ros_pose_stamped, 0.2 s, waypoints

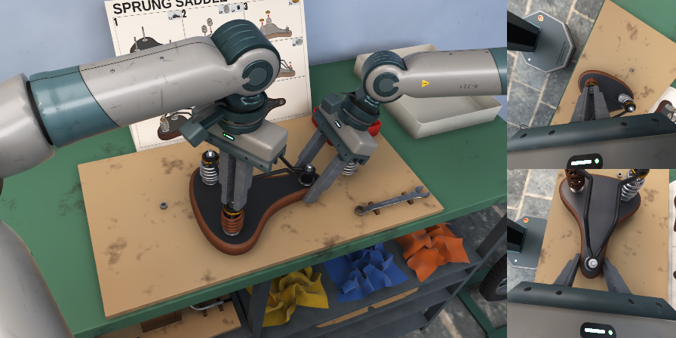R 578 -142 34, 0 42 -91, 100 0 0, 54. L 520 29 129, 0 0 -100, 82 57 0, 12. Base. Camera 109 207 676, 61 -31 -73, -38 -92 8
right_pose: {position: {x: 0.5782, y: -0.1418, z: 0.0340}, orientation: {x: -0.691, y: -0.690, z: -0.153, w: 0.152}}
right_gripper: {position: 0.0541}
left_pose: {position: {x: 0.5196, y: 0.0294, z: 0.1293}, orientation: {x: -0.461, y: -0.887, z: 0.000, w: 0.001}}
left_gripper: {position: 0.0118}
base: {forward: 0.0000, left: 0.0000, turn_left: 0.000}

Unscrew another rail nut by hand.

right_pose: {position: {x: 0.5781, y: -0.1417, z: 0.0340}, orientation: {x: -0.692, y: -0.689, z: -0.153, w: 0.152}}
right_gripper: {position: 0.0441}
left_pose: {position: {x: 0.5196, y: 0.0299, z: 0.1294}, orientation: {x: -0.388, y: -0.922, z: 0.000, w: 0.002}}
left_gripper: {position: 0.0000}
base: {forward: -0.0001, left: 0.0002, turn_left: 0.000}
